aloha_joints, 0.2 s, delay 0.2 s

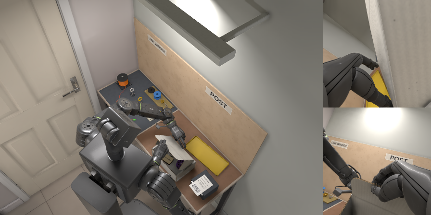R joints 1 31 -70 133 -71 -65 97, 353 -2 252, 72 38 -57, 67 -18 72, 0, tips 13 36 102, 19 46 104, 6 46 103, -9 36 47, -18 35 43. L joints 65 13 -107 51 -20 54 61, 485 -46 100, -5 -43 -90, 36 83 -42, 80, tips 13 8 104, 19 -83 106, 5 -86 106, -8 -33 56, -18 -33 50. Torso joints 906. Base. Camera -267 -473 1644, 47 35 -81, 59 -81 -1
[1.138, 0.229, -1.872, 0.891, -0.341, 0.950, 1.069, 0.99, 0.013, 0.008, 0.104, 0.019, -0.083, 0.106, 0.005, -0.086, 0.106, -0.008, -0.033, 0.056, -0.018, -0.033, 0.050, 0.017, 0.534, -1.230, 2.315, -1.241, -1.139, 1.692, 0.00, 0.013, 0.036, 0.102, 0.019, 0.046, 0.104, 0.006, 0.046, 0.103, -0.009, 0.036, 0.047, -0.018, 0.035, 0.043, 0.906, 0.000, 0.000, 0.000]

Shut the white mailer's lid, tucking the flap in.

[1.133, 0.234, -1.871, 0.899, -0.341, 0.937, 1.066, 0.99, 0.013, 0.007, 0.104, 0.020, -0.086, 0.105, 0.005, -0.087, 0.106, -0.008, -0.033, 0.056, -0.018, -0.033, 0.050, 0.019, 0.535, -1.229, 2.310, -1.240, -1.135, 1.700, 0.00, 0.016, 0.058, 0.090, 0.017, 0.034, 0.098, 0.005, 0.037, 0.099, -0.009, 0.036, 0.047, -0.018, 0.035, 0.043, 0.906, 0.000, 0.000, 0.000]
